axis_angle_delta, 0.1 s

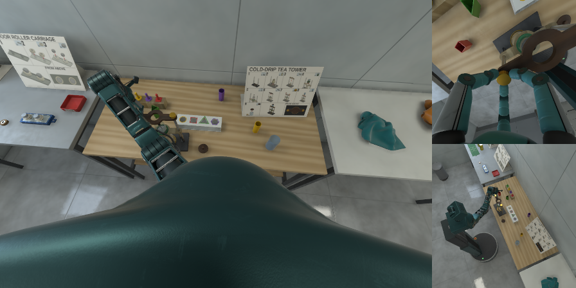R 499 391 294, 0 0 -100, -85 -53 0, 24, tips 0 -20 153, 17 10 153, -18 11 153. Base. Camera 92 3 883, 43 2 -90, 6 -100 0

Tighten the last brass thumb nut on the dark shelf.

position: -0.1 0.0 -0.1; rotation: 0.22 0.36 -0.91 0.3; gripper: 1.0; thumb: 0.0 0.3 -0.3; index: -0.3 -0.2 -0.3; middle: 0.5 -0.3 -0.4
base: 0.0 0.0 0.0
